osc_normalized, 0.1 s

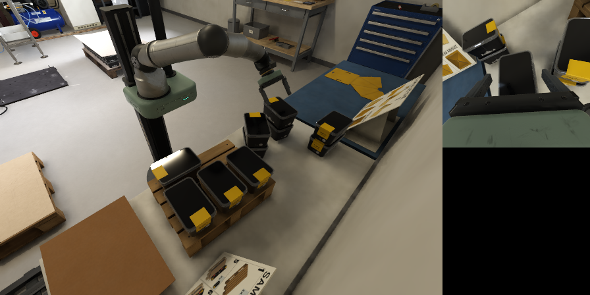R 493 421 952, 72 -5 -70, -27 -94 -22, 110. Base. Camera 921 -353 1484, -51 47 -73, 68 74 0

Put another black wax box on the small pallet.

[0.023, 0.012, -0.066, 0.000, 0.000, 0.000, -1.00, 0.000, 0.000, 0.000]
